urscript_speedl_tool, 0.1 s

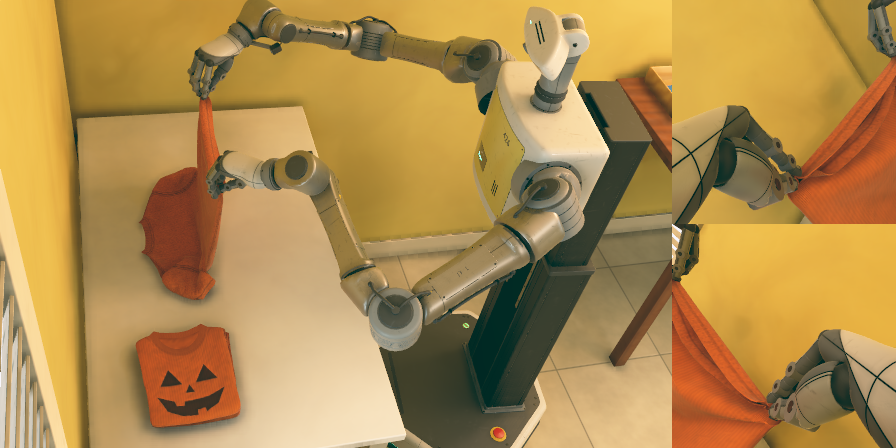R -169 1260 1587, -31 90 -31, -64 -44 -63, 0, tips 17 43 135, 26 54 136, 9 55 136, -11 51 132. L -97 1259 1269, -41 90 14, 85 44 -30, 0, tips 18 -47 133, 28 -57 137, 3 -51 135, -12 -50 131. Base. Camera 2365, 9 72 68, 99 -12 0

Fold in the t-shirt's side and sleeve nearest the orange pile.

speedl(in_tool([0.027, -0.067, 0.028, 0.06, 0.00, -0.03]), a=5) # right
rq_move(254) # right
set_thumb([0.000, 0.000, 0.000]) # right
set_index([0.000, 0.000, 0.000]) # right
set_middle([0.000, 0.000, 0.000]) # right
set_ring([0.000, 0.000, 0.000]) # right
speedl(in_tool([0.029, 0.069, 0.032, -0.06, 0.04, 0.02]), a=5) # left
rq_move(255) # left
set_thumb([0.000, 0.000, 0.000]) # left
set_index([0.000, 0.000, 0.000]) # left
set_middle([0.000, 0.000, 0.000]) # left
set_ring([0.000, 0.000, 0.000]) # left
set_base([0.000, 0.000, 0.00])
